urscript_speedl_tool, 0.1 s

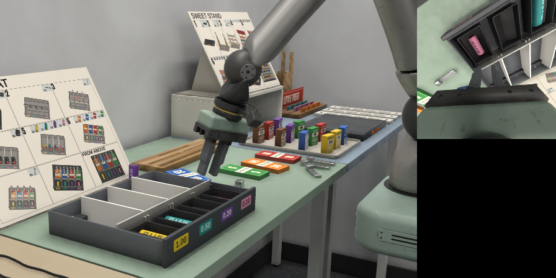R 7 330 1162, -29 96 1, -75 -22 -62, 22. Base. Camera 415, 0 22 97, 100 -2 0

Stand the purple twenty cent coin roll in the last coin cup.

speedl(in_tool([-0.071, 0.021, 0.005, -0.15, 0.23, 0.64]), a=5)
rq_move(203)
set_base([0.000, 0.000, 0.00])
